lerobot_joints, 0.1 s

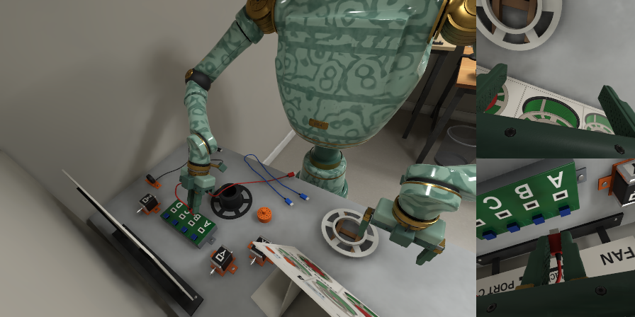R joints 43 42 -68 94 47 -68 81, 521 -229 121, 54 4 -84, 5 100 8, 15. L joints 37 55 -59 115 90 -105 85, 351 271 150, 1 0 -100, 0 100 0, 110. Torso joints 512. Base. Camera 714 188 697, -53 -51 -68, -59 79 -13
{"right_j1.pos": 42.9, "right_j2.pos": 41.9, "right_j3.pos": -67.6, "right_j4.pos": 93.9, "right_j5.pos": 47.3, "right_j6.pos": -68.3, "right_j7.pos": 80.6, "right_grip.pos": 13, "left_j1.pos": 36.8, "left_j2.pos": 55.4, "left_j3.pos": -59.3, "left_j4.pos": 115.3, "left_j5.pos": 90.0, "left_j6.pos": -104.6, "left_j7.pos": 85.5, "left_grip.pos": 100, "t1.pos": 511.7, "forward.pos": 0.0, "left.pos": 0.0, "turn_left.pos": 0.0}

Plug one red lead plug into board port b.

{"right_j1.pos": 40.3, "right_j2.pos": 40.9, "right_j3.pos": -69.5, "right_j4.pos": 88.2, "right_j5.pos": 38.9, "right_j6.pos": -61.5, "right_j7.pos": 77.9, "right_grip.pos": 0, "left_j1.pos": 36.8, "left_j2.pos": 55.3, "left_j3.pos": -59.3, "left_j4.pos": 115.1, "left_j5.pos": 89.9, "left_j6.pos": -104.6, "left_j7.pos": 85.4, "left_grip.pos": 100, "t1.pos": 512.4, "forward.pos": 0.2, "left.pos": 0.2, "turn_left.pos": 0.0}
